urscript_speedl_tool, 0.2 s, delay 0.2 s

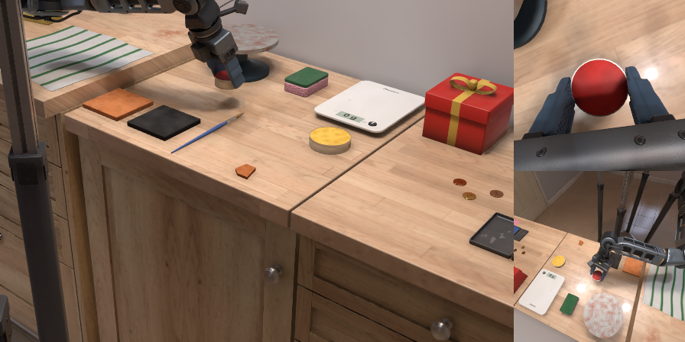R -51 670 1586, 32 91 28, 65 0 -76, 57. Camera 740, 1 50 87, 100 -2 0

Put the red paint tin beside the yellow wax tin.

speedl(in_tool([0.038, 0.233, 0.025, -0.14, 0.00, 0.29]), a=5)
rq_move(123)
